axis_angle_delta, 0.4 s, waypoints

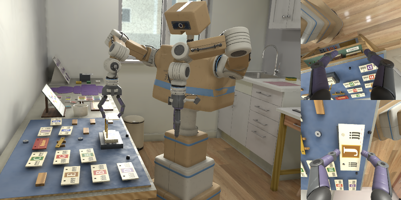R 441 -109 138, -1 -1 -100, -86 52 0, 53, tips 0 -36 146, 0 34 146. L 388 248 150, 0 0 -100, 71 71 0, 68, tips 0 43 146, 0 -42 147. Base. Camera 1221 952 518, -68 -70 -22, -72 69 3

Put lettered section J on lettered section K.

right position: 0.0 2.7 -0.3; rotation: 0.56 -0.30 0.77 0.7; gripper: 3.9; thumb: 0.0 0.8 -0.1; index: 0.0 -1.0 -0.2
left position: 0.0 0.0 0.0; rotation: -1.00 0.01 -0.03 0.1; gripper: 6.8; thumb: 0.0 0.0 0.0; index: 0.0 -0.1 0.0
base: 0.0 0.0 0.0
